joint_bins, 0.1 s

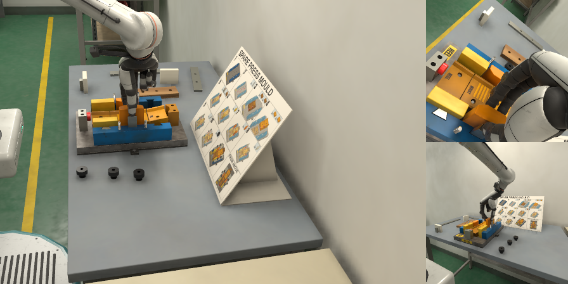R joints 21 13 103 5 94 -148, 517 -56 120, 0 -5 -100, 2 100 -5, 20, tips 21 46 176, 34 87 177, 8 88 177, -14 61 79, -31 59 72. Torso joints 468. Base. Camera 409 -1281 750, 24 82 -52, 97 -25 6

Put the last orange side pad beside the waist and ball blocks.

128 129 129 129 126 128 9 128 128 128 128 128 128 128 128 128 128 128 128 128 128 128 128 128 128 128
